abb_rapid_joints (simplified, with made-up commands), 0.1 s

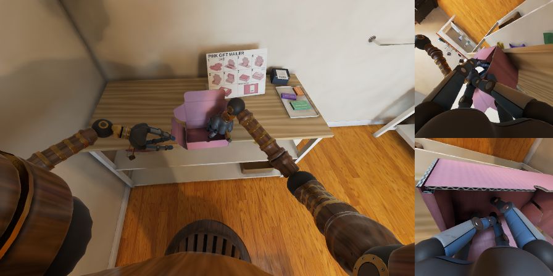R joints 23 37 -64 92 43 -87 -22, 690 56 829, 13 35 -93, 33 87 37, 0, tips 0 28 160, 30 5 188, -1 36 190, -31 3 187. L joints 94 68 -113 112 119 -50 -78, 527 277 923, 21 -83 -51, -13 49 -86, 0, tips 0 -26 162, 32 -5 190, -1 -35 190, -31 -4 189. Torso joints 374. Base. Head 8 55. Camera 104 13 1608, 57 8 -82, 14 -99 0
T_ROB_R: MoveAbsJ [23.4,36.8,-63.8,91.8,42.5,-86.6,-22.0], v10, fine, tool0;
T_ROB_R: g_MoveTo 0.0;
T_ROB_R: Set_thumb [0.0,27.9,159.8];
T_ROB_R: Set_index [30.0,5.2,188.3];
T_ROB_R: Set_middle [-0.8,36.1,190.3];
T_ROB_R: Set_ring [-31.1,3.3,187.4];
T_ROB_L: MoveAbsJ [94.3,67.7,-113.0,112.3,119.2,-50.2,-77.9], v10, fine, tool0;
T_ROB_L: g_MoveTo 0.0;
T_ROB_L: Set_thumb [0.0,-26.3,161.7];
T_ROB_L: Set_index [31.8,-5.3,189.6];
T_ROB_L: Set_middle [-0.6,-34.7,189.9];
T_ROB_L: Set_ring [-30.6,-3.5,188.5];
Set_torso [374.5];
Set_base [0.0,0.0,0.0];
Set_head [8.0,54.9];

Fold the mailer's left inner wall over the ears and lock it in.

T_ROB_R: MoveAbsJ [23.0,36.7,-64.1,90.8,42.1,-86.2,-21.9], v60, fine, tool0;
T_ROB_R: Set_thumb [0.0,28.8,158.7];
T_ROB_R: Set_index [33.8,0.2,189.5];
T_ROB_R: Set_middle [-0.8,34.0,190.2];
T_ROB_R: Set_ring [-40.0,-3.7,191.0];
T_ROB_L: MoveAbsJ [92.0,69.0,-112.9,114.6,117.9,-47.2,-74.1], v150, fine, tool0;
T_ROB_L: Set_thumb [0.0,-27.7,160.4];
T_ROB_L: Set_index [32.0,-5.1,189.5];
T_ROB_L: Set_middle [-0.6,-33.1,189.1];
T_ROB_L: Set_ring [-26.9,-5.3,187.7];
Set_torso [373.2];
Set_head [8.2,54.9];
